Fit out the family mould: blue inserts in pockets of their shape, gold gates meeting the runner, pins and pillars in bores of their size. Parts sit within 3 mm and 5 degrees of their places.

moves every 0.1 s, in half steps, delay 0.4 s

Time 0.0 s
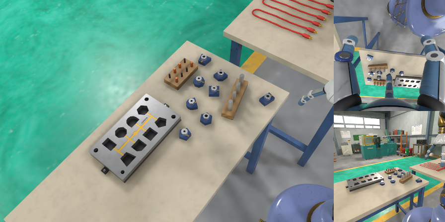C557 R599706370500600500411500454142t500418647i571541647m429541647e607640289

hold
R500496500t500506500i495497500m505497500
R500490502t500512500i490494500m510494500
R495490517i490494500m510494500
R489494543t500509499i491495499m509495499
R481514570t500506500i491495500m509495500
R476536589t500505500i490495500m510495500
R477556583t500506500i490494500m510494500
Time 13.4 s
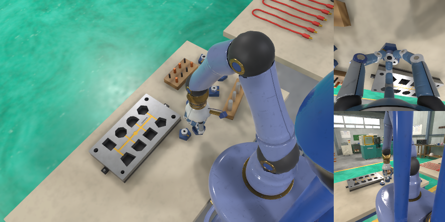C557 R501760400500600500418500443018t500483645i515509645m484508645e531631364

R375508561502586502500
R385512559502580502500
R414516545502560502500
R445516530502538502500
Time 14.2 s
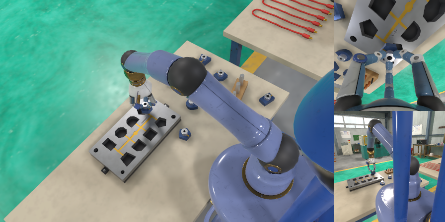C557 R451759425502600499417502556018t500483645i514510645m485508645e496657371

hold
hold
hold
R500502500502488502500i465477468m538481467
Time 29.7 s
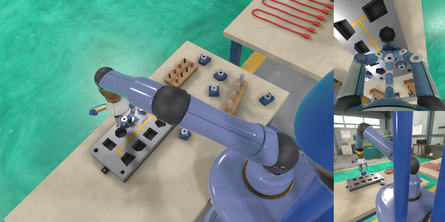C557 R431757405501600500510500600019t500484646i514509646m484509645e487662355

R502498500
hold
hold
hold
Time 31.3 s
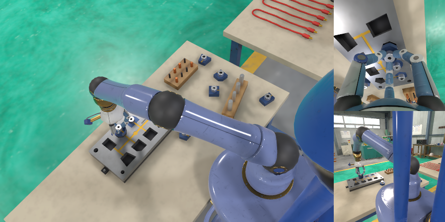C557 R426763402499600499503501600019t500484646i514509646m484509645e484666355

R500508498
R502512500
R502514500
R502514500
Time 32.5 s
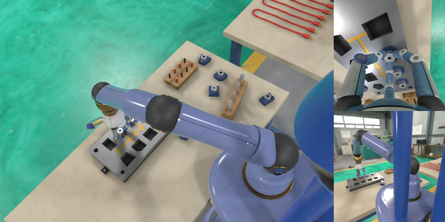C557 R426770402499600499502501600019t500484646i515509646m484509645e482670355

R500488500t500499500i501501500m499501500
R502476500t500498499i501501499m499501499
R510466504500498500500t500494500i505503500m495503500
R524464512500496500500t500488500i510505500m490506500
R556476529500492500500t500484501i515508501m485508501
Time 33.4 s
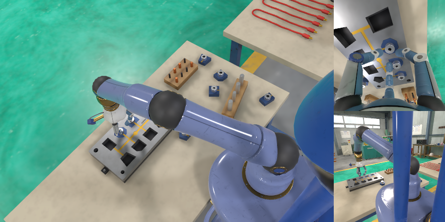C557 R430763404499600499500501600038t500473646i522514646m476514646e485666354

R628500563500484498500
R626500563500484498500e542472539
R625498565500484498500
R625500565500484498500
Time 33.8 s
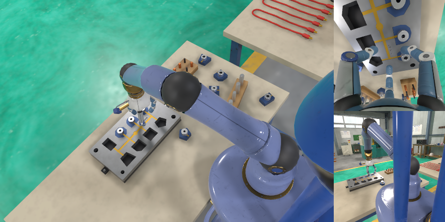C557 R454762415499600500489500599059t500462647i532519647m468519647e493655360

R627500565500484498500
R625500565500484498500
R625502565500484498500
R622508562500484498500
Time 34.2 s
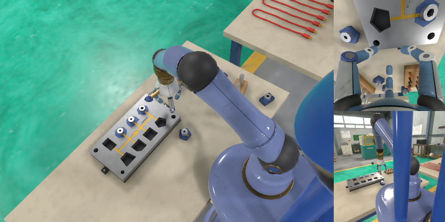C557 R480762429499600500477500597059t500462646i532519647m468519647e504648369

R612512556500486498500
R586514542500490500500
R554514527500494500500
R524510514502496498500
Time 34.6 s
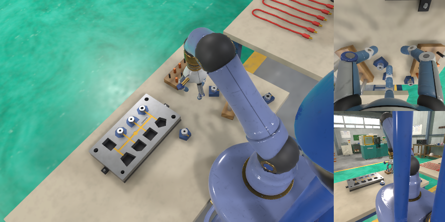C557 R507763442499600500466500594059t500462646i532519647m468519647e515646380

hold
R500502500
hold
hold
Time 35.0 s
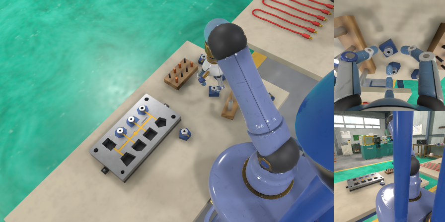C557 R524766450499600499459500591059t500462646i532519647m468519647e523648389

hold
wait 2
R500512498t500502500i497498500m503499500e491508503
R501524496t500508500i493495500m507496500
R501530496t500512500i489494500m511494500
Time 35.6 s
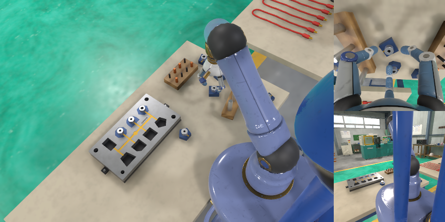C557 R524766450500600500459500591059t500462646i532519647m468519647e523648390

R502526498t500512500i489494500m510494500
R502520500t500512500i489494500m511494500
R500512500t500506500i495497499m505497499
Rt500509497i488493495m512493495
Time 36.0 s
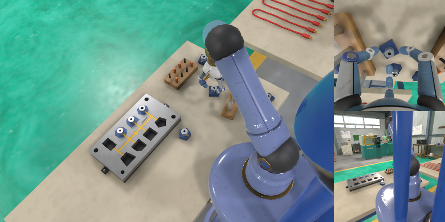C557 R524770450500600500459500591050t500467646i529516647m471517647e521650391

R500500500t500501500i498498500m502499500
Rt500503499i496497498m504498498
Rt500515493i481489489m519489489
R500490500t500527484i467482474m533482475
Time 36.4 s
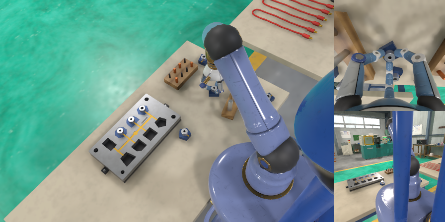C557 R524773450500600500459500591026t500479646i518511647m482511646e521652393

R497476495500494500500t500531479i463479467m537479468
R480450485500478500500t500529481i463480468
R458432469500456500500
R435436449500430500500i463482468
R417456436498412500500i462484469
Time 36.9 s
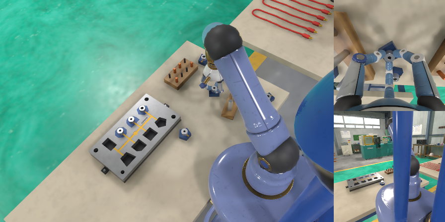C557 R524773450500600500459500591020t500483645i516508645m484509645e521651393

R408478429498402500500
R406492428498398500500t500526483i461486469m535477468
R406498426500398500500
R406498428500400502500
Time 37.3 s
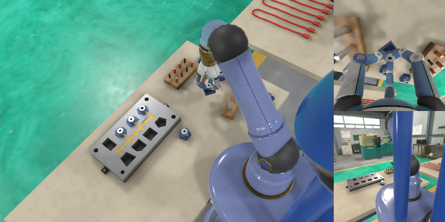C557 R516762444500600501433499575018t500485644i517505645m485510645e523643383

R406498428498400502500i460487468m535476468
R406498428498400500500e477502482
R406498426500398500500e473506481
R406498426500398502500e474510486
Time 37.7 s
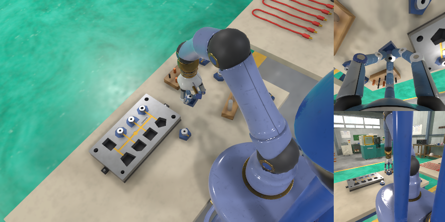C557 R496759429500600501401500510018t500485644i517505645m485510645e522640376

R410502431498402502500
R417504436500410502500
R437506451500432502500i463484470m540482467
R461504467500456502500t500521486i469474470m543493468
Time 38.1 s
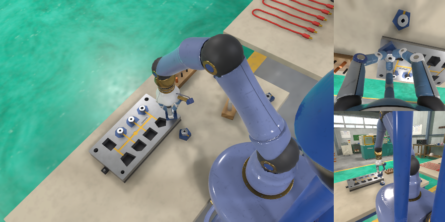C557 R476759413501600500420501440018t500485644i516507645m484509645e517640372

R482506485500480500500t500512493i493484492m528498483
R495506495500494500500t500481513i525506517m490515511
R500502500m491514510
Rt500482510
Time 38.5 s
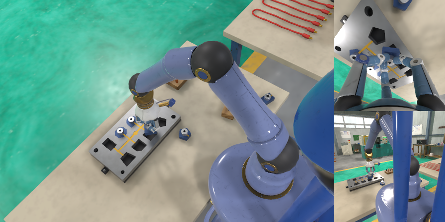C557 R459760400500600500472500404001t500499637i490507632m491491637e512643371

Ri516500506
Ri507497502m501507501
hold
Rm502504500
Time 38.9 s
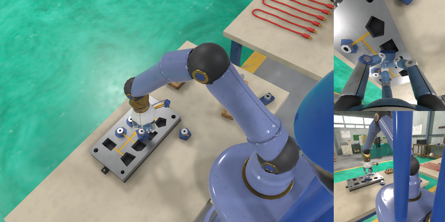C557 R456761398500600500481500402004t500492643i498509640m486497644e510644371

R500490500t500494500i505502500m496504500
R498480500500504500500t500489500i509505500m490506500
R486480498500520500500t500484500i514508500m486508500
R474486496500538500500t500483500i516509500m484509500
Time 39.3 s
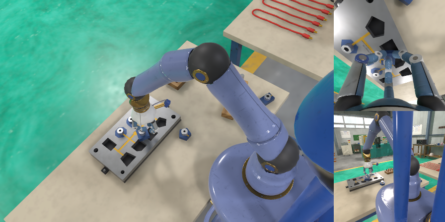C557 R456761398500600500481500402016t500484647i514508646m486507647e510644371

R468494495500544500500
R472500496500542500500i507504500
R482502499500528500500
R492502499
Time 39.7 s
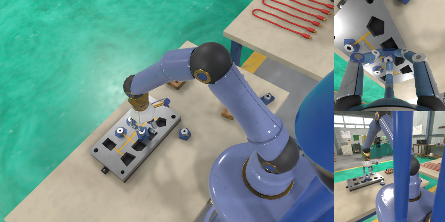C557 R455758398500600500475500403034t500474647i521512647m478512647e511643370

R500502500
hold
hold
hold
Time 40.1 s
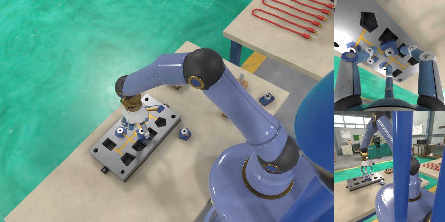C557 R449758398500600500449500414059t500462647i533519647m467519647e507645368

hold
R500512500t500505500i496498500m504498500
R500522500t500510500i491495500m509495500
R500526500t500512500i490494500m510494500
R500524500t500512500i490494500m511494500
R502518500t500512500i489494500m511494500
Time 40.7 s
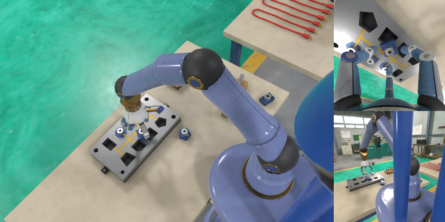C557 R449758398500600500449500414060t500462647i533519647m467519647e507646368

R500512500t500504499i496498499m504498499
Rt500514494i482490491m518490491
Rt500503500i497498500m503498500
Rt500506498i492495497m508495497
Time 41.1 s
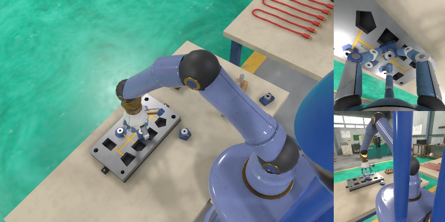C557 R449763398500600500449500414038t500474647i524513647m476514647e505648369

Rt500517491i478487486m522487486
R500498500t500529481i465480470m535480470
R500496500t500530480i464480468m536479468
R500490500i464480469m535480469
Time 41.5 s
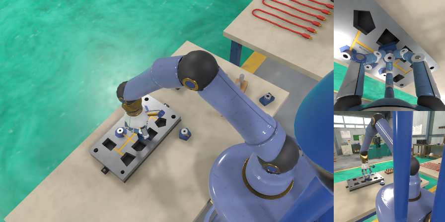C557 R449765398500600500449500414021t500482645i517509645m484509645e504649369

R502484500
R506482501500492500500t500528481
R510482502500478500500
R522484503500454500500
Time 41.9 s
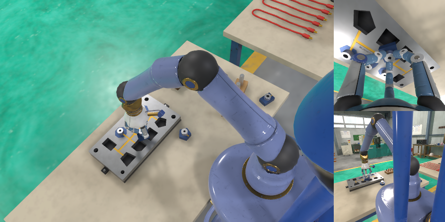C557 R449765398500600500449500414018t500484645i515509645m485509645e504648369

R530490505500436500500
R529496507498440500500
R521500505498454500500
R512500502500476500500
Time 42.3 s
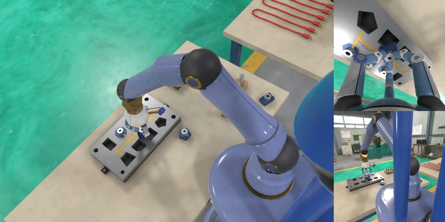C557 R450762398500600500455500411018t500484645i515509645m485509645e506647369

R504500501500492500500
R500498498
R500498500
hold
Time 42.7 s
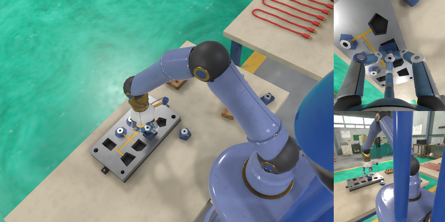C557 R456761399500600500494500400018t500484645i515510645m485509645e511645373

hold
hold
R500502500500494500500
R500506500498488500500
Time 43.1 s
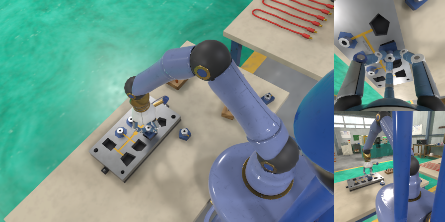C557 R456761399500600500498500400018t500484645i515510645m485509645e512644373

R500508500498490500500i465478470m536481469
R502508502498494500500
R502508502
R500506500
R500506500
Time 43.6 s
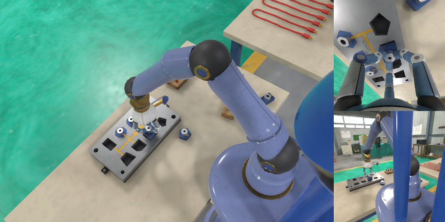C557 R456762399500600499502499400018t500484644i515510645m485509645e511645374

R500506500
R500510500
R502512500
R502516500
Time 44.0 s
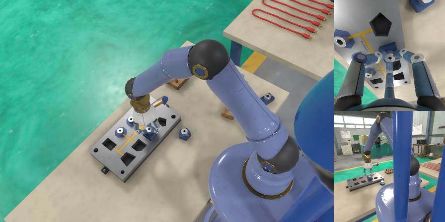C557 R456764399501600498505498400018t500484644i516509645m485509645e510646375

R502514500
R502510500
R502504500
hold
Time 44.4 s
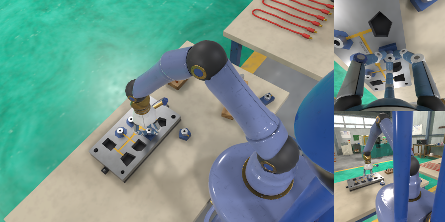C557 R456767399501600498505498400018t500484644i515509645m485509645e509647376

hold
R502502500t500521488i472483479m529484479
Rt500508497i489493495m511494495
Rt500499500i500500501m500500501
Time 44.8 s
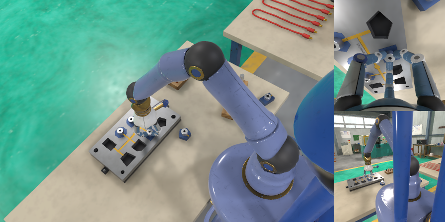C557 R456769399500600498504498400018t500484644i515509645m485509645e508649377

R502496500t500499500i501500500m499501500
R500488500t500498499i501500499m499501499
R502476500t500498499i502501499
R510466500t500494500i505503499m496502499
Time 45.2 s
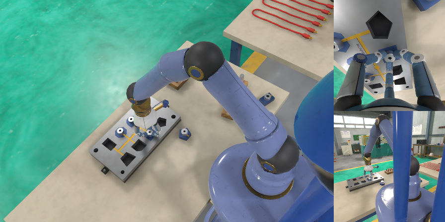C557 R456770399500600498504498400020t500484645i515510646m484509646e508649377

R526464500t500487502i511506501m490506501
R562476502t500483502i514508501m486508501e541464482
R599492504502498500500
R621502503i507504501m493504501
